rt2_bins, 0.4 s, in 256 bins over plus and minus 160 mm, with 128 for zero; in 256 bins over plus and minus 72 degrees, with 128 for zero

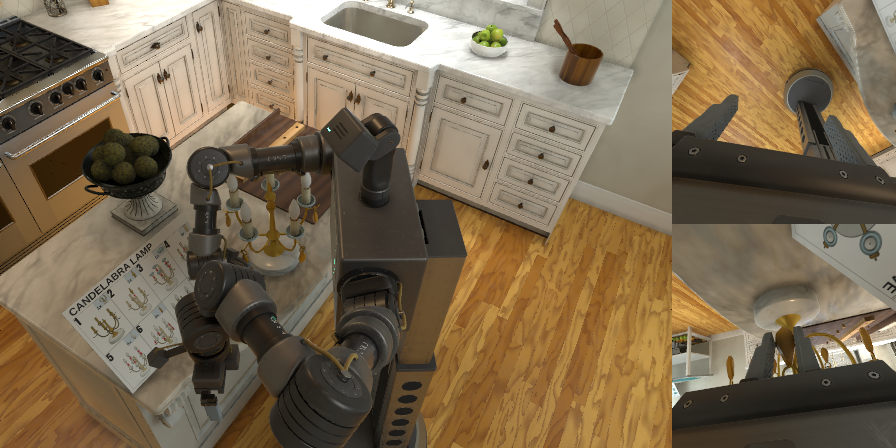R 389 -172 136, -36 -60 -71, 84 -54 2, 25. L 359 361 441, 0 0 -100, 0 -100 0, 110. Base. Camera 196 809 1341, -6 -69 -73, -100 4 4

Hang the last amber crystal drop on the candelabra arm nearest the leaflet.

0 129 128 128 128 128 128 212 128 128 128 128 128 128 0 128 128 128
